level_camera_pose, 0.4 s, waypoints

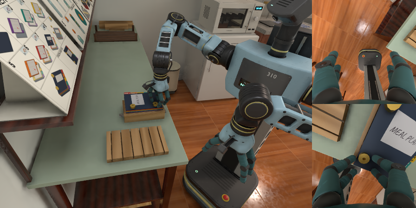R 43 558 723, 0 100 0, -61 0 79, 35, tips 19 -25 131, 19 25 131, -19 25 131, -19 -25 131. L 239 467 335, 0 100 0, -65 0 76, 112, tips 19 66 131, 19 -66 131, -19 -66 131, -19 66 131. Base. Camera 1449, 4 62 78, 100 -6 0
R511640431500600500439500579035t500500500i500500500m500500500r500500500 L560617334500600500435500576112t500500500i500500500m500500500r500500500 B500500500

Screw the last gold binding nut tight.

R506640432500600500401500486034m500499500
